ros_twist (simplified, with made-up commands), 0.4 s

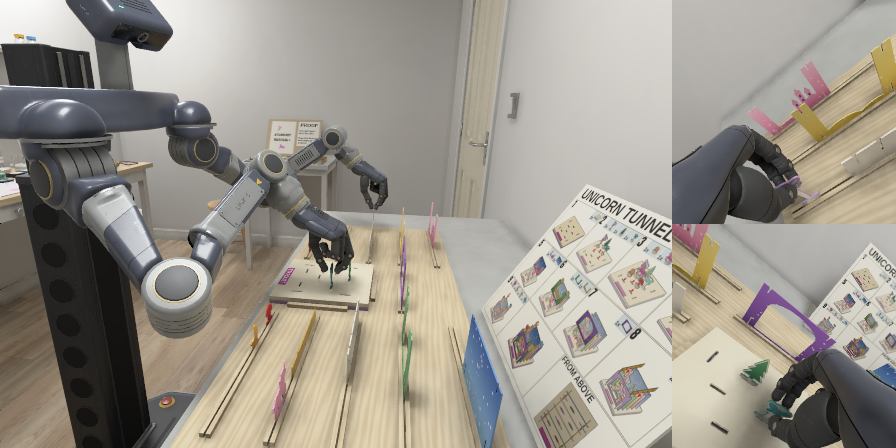R 495 -43 869, 8 2 -100, 100 2 8, 13, tips 15 33 124, 24 61 125, 7 61 125, -10 41 64, -22 40 58. L 564 381 897, 6 0 -100, -100 1 -6, 0, tips 15 -40 124, 24 -53 125, 6 -52 125, -10 -42 56, -22 -42 51. Base. Camera 605 -808 1197, -13 95 -29, 99 14 1

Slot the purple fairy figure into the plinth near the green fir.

right_twist: {linear: {x: -0.002, y: -0.003, z: 0.053}, angular: {x: 0.00, y: 0.00, z: 0.00}}
right_gripper: {position: 0.013}
right_thumb: {thumb_x: 0.000, thumb_y: 0.000, thumb_z: 0.000}
right_index: {index_x: 0.000, index_y: 0.000, index_z: 0.000}
right_middle: {middle_x: 0.000, middle_y: 0.000, middle_z: 0.000}
right_ring: {ring_x: 0.000, ring_y: 0.000, ring_z: 0.004}
right_little: {little_x: 0.000, little_y: -0.001, little_z: 0.004}
left_twist: {linear: {x: -0.008, y: -0.040, z: 0.109}, angular: {x: 0.00, y: 0.00, z: 0.00}}
left_gripper: {position: 0.000}
left_thumb: {thumb_x: 0.000, thumb_y: 0.000, thumb_z: 0.000}
left_index: {index_x: 0.000, index_y: 0.000, index_z: 0.000}
left_middle: {middle_x: 0.000, middle_y: 0.000, middle_z: 0.000}
left_ring: {ring_x: 0.000, ring_y: 0.000, ring_z: 0.000}
left_little: {little_x: 0.000, little_y: 0.000, little_z: 0.000}
cmd_vel: {linear: {x: 0.000, y: 0.000}, angular: {z: 0.000}}
